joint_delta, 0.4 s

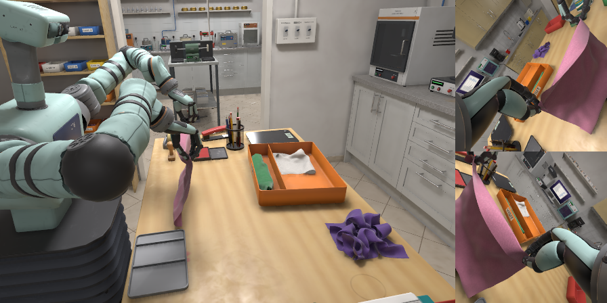R joints 96 63 -63 134 -141 99 -135, 412 -80 1119, 7 0 -100, 94 34 7, 0, tips 13 34 103, 17 46 104, 4 46 104. L joints 106 87 -78 136 100 -71 76, 413 165 1129, 6 0 -100, -91 42 -6, 0, tips 13 -33 104, 18 -43 105, 3 -44 104. Torso joints 264. Base. Camera 430 -789 1448, 11 90 -41, 99 -13 -3

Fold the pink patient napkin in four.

R463483477443481449480500t501505498i499495498m500500500 L466461471439445542464500t501490497i499506497m500502499 T501 B500500500
